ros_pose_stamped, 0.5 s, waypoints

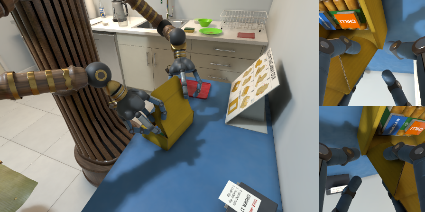R 573 -277 924, 53 25 -81, 56 61 56, 66, tips 0 -42 178, 41 -1 179, -1 44 179, -42 0 179. L 635 -39 924, 34 -48 -81, -19 80 -56, 66, tips 0 42 179, 41 1 178, -1 -43 179, -42 0 179. Base. Camera 802 -721 1408, -33 71 -62, 92 39 -3
right_pose: {position: {x: 0.5730, y: -0.2772, z: 0.9236}, orientation: {x: 0.376, y: 0.874, z: 0.231, w: 0.204}}
right_gripper: {position: 0.0655}
right_thumb: {thumb_x: 0.0000, thumb_y: -0.0416, thumb_z: 0.1784}
right_index: {index_x: 0.0412, index_y: -0.0006, index_z: 0.1786}
right_middle: {middle_x: -0.0005, middle_y: 0.0435, middle_z: 0.1791}
right_ring: {ring_x: -0.0422, ring_y: -0.0004, ring_z: 0.1786}
left_pose: {position: {x: 0.6346, y: -0.0394, z: 0.9235}, orientation: {x: -0.144, y: 0.940, z: -0.277, w: 0.139}}
left_gripper: {position: 0.0659}
left_thumb: {thumb_x: 0.0000, thumb_y: 0.0424, thumb_z: 0.1789}
left_index: {index_x: 0.0412, index_y: 0.0009, index_z: 0.1784}
left_middle: {middle_x: -0.0009, middle_y: -0.0431, middle_z: 0.1794}
left_ring: {ring_x: -0.0418, ring_y: 0.0000, ring_z: 0.1790}
base: {forward: 0.0000, left: 0.0000, turn_left: 0.000}

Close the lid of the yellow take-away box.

right_pose: {position: {x: 0.5603, y: -0.2778, z: 0.8975}, orientation: {x: 0.250, y: 0.914, z: 0.201, w: 0.249}}
right_gripper: {position: 0.0628}
right_thumb: {thumb_x: 0.0000, thumb_y: -0.0415, thumb_z: 0.1783}
right_index: {index_x: 0.0440, index_y: 0.0018, index_z: 0.1800}
right_middle: {middle_x: 0.0008, middle_y: 0.0407, middle_z: 0.1779}
right_ring: {ring_x: -0.0423, ring_y: -0.0004, ring_z: 0.1785}
left_pose: {position: {x: 0.6233, y: -0.0325, z: 0.8969}, orientation: {x: -0.013, y: 0.947, z: -0.258, w: 0.188}}
left_gripper: {position: 0.0639}
left_thumb: {thumb_x: 0.0000, thumb_y: 0.0418, thumb_z: 0.1789}
left_index: {index_x: 0.0449, index_y: -0.0014, index_z: 0.1796}
left_middle: {middle_x: 0.0008, middle_y: -0.0414, middle_z: 0.1779}
left_ring: {ring_x: -0.0423, ring_y: 0.0000, ring_z: 0.1790}
base: {forward: 0.0001, left: 0.0000, turn_left: 0.000}
